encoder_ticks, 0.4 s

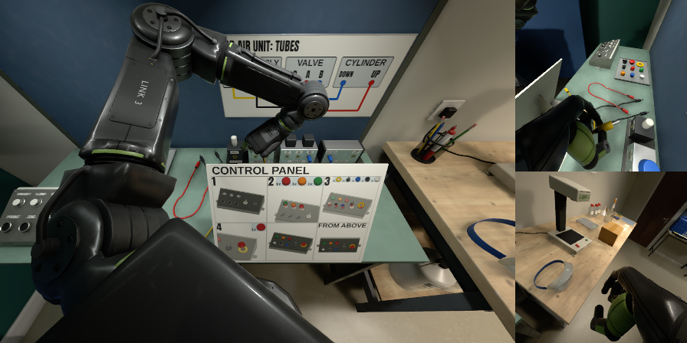R joints 144 103 -105 117 -107 97 -121, 357 -503 309, 20 21 -96, 71 -71 -1, 11, tips 17 28 106, 17 66 107, 6 44 74, -10 40 66, -21 39 60. L joints 117 33 -124 103 108 -109 -126, 415 288 196, 32 46 -83, 93 -32 18, 1, tips 18 -34 106, 18 -57 109, 7 -45 63, -10 -43 56, -22 -42 51. Torso joints 444. Base. Head 35 50. Camera 85 42 558, 52 37 -77, 57 -82 0
3690,3220,855,3378,831,3151,667,11,17,28,106,17,66,107,6,44,74,-10,40,66,-21,39,60,3382,2429,642,3222,3272,812,617,1,18,-34,106,18,-57,109,7,-45,63,-10,-43,56,-22,-42,51,444,0,0,2048,2445,2620

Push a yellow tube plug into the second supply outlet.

3690,3220,854,3378,831,3150,667,12,17,28,107,17,66,107,6,44,74,-10,40,66,-21,39,60,3371,2421,640,3220,3258,816,607,0,21,-55,93,23,-36,93,7,-45,63,-11,-43,55,-21,-41,51,444,0,0,2048,2444,2620
